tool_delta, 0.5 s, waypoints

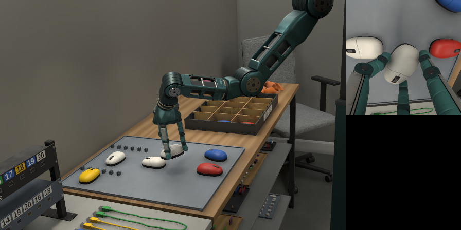R -45 607 1429, 11 99 -5, 62 -11 -78, 65, tips 0 -35 160, 36 21 164, -40 23 164. Base. Camera 701, -2 32 95, 100 7 0

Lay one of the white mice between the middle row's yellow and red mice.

R621368497498505534485t500510498i499500500m508495500 B500500500
